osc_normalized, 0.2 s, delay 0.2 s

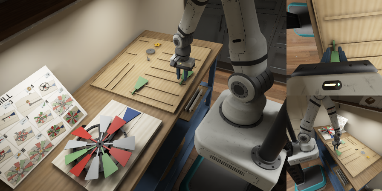R 385 -95 48, 1 0 -100, 99 13 1, 26. Base. Camera -30 615 744, 51 -50 -70, -78 -61 -13

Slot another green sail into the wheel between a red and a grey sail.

[-0.001, 0.001, -0.012, 0.000, 0.000, 0.000, 0.52, 0.000, 0.000, 0.000]
